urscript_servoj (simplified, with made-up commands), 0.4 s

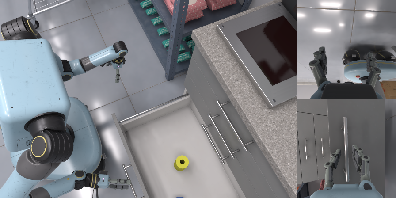R joints -38 14 117 -103 -35 29, 281 -393 200, 85 -43 -30, -33 0 -94, 34. L joints 29 0 92 0 -115 0, 431 241 111, -31 0 -95, 0 -100 0, 104. Torso joints 52. Camera 334 -520 1443, 16 36 -92, 92 -40 0
right: servoj([-0.6565, 0.2378, 2.0377, -1.8050, -0.6137, 0.5007])
right: rq_move(172)
left: servoj([0.5069, -0.0009, 1.5980, -0.0019, -2.0067, -0.0005])
left: rq_move(0)
set_torso([0.052])

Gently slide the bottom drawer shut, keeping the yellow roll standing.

right: servoj([-0.5909, 0.2789, 2.0126, -1.6939, -0.6043, 0.4225])
